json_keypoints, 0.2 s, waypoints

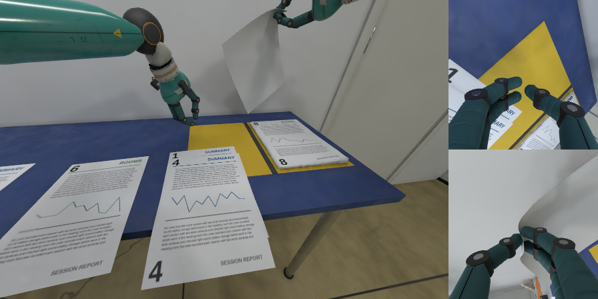R 756 -161 1110, 75 64 -17, -12 -12 -98, 0, tips 0 -9 147, 12 5 148, -12 5 148. L 647 101 843, 36 -24 -90, 77 -48 43, 3, tips 0 11 145, 12 -10 147, -12 -10 147. Base. Head 0 35. Camera 196 0 1036, 82 0 -57, 0 -100 0
{"right": {"points": [666.5, -237.3, 1130.4, 757.7, -159.4, 1119.5, 755.2, -161.8, 1099.8], "thumb": [0.0, -8.6, 146.7], "index": [11.5, 4.7, 147.7], "middle": [-11.5, 4.7, 148.1]}, "left": {"points": [603.8, 129.1, 951.3, 655.6, 95.1, 847.9, 637.8, 106.1, 838.0], "thumb": [0.0, 10.5, 145.0], "index": [11.5, -9.7, 146.9], "middle": [-11.5, -9.6, 146.6]}, "base": [0.0, 0.0, 0.000], "head": [0.000, 0.611]}

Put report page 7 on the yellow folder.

{"right": {"points": [665.5, -237.3, 1129.3, 756.7, -159.3, 1118.7, 754.2, -161.8, 1098.5], "thumb": [0.0, -2.6, 144.8], "index": [11.5, -1.1, 145.3], "middle": [-11.5, -0.5, 146.1]}, "left": {"points": [603.8, 129.0, 951.3, 655.7, 95.0, 847.9, 637.7, 106.1, 837.9], "thumb": [0.0, 10.7, 145.1], "index": [11.5, -9.6, 146.9], "middle": [-11.5, -9.2, 146.5]}, "base": [-0.2, 0.2, 0.000]}
